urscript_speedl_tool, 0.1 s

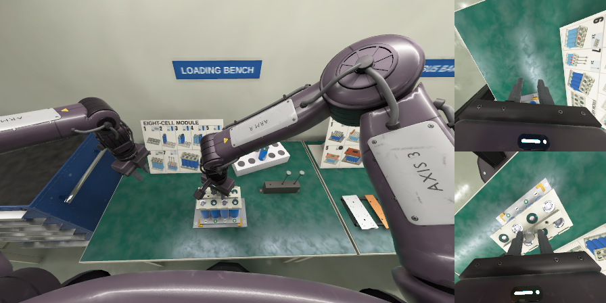R -33 560 268, 0 100 0, -87 0 49, 30. L -333 513 330, 0 100 0, 32 0 95, 31. Base. Camera 739, 0 75 66, 100 0 0

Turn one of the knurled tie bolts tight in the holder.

speedl(in_tool([-0.006, 0.004, 0.008, 0.00, 0.00, 0.00]), a=5) # right
rq_move(255) # right
speedl(in_tool([0.000, 0.000, 0.000, 0.00, 0.00, 0.00]), a=5) # left
rq_move(184) # left
set_base([0.000, 0.000, 0.00])
